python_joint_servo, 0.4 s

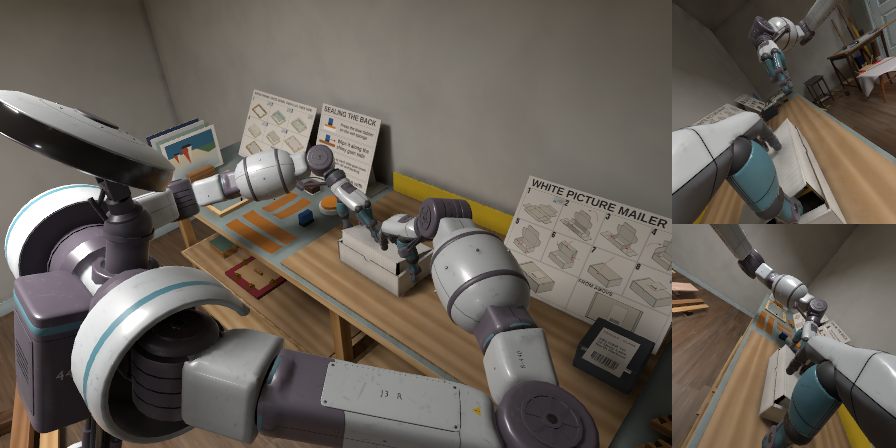R joints 94 57 -72 116 98 -52 -28, 637 -104 198, 12 14 -98, 20 97 16, 68, tips 21 -2 153, 22 118 154, 9 54 93. L joints 79 44 -56 89 111 -66 -59, 731 119 117, 1 -29 -96, -2 96 -29, 58, tips 21 -8 153, 21 -119 154, 9 -54 91. Torso joints 485. Base. Camera -41 -705 938, 52 64 -57, 73 -68 -9
right.servo_j([1.648, 1.003, -1.258, 2.017, 1.704, -0.908, -0.485])
right.gripper.move(0.068)
right.move_thumb(0.021, -0.002, 0.153)
right.move_index(0.022, 0.118, 0.154)
right.move_middle(0.009, 0.054, 0.093)
left.servo_j([1.380, 0.774, -0.982, 1.553, 1.932, -1.156, -1.035])
left.gripper.move(0.058)
left.move_thumb(0.021, -0.008, 0.153)
left.move_index(0.021, -0.119, 0.154)
left.move_middle(0.009, -0.054, 0.091)
torso.move(0.485)
base.move(0.000, 0.000, 0.000)

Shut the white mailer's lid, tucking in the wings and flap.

right.move_thumb(0.021, -0.003, 0.153)
right.move_index(0.021, 0.118, 0.154)
left.servo_j([1.348, 0.779, -0.943, 1.540, 1.989, -1.155, -1.088])
left.gripper.move(0.072)
left.move_thumb(0.021, 0.006, 0.153)
left.move_index(0.021, -0.122, 0.155)
left.move_middle(0.009, -0.054, 0.093)
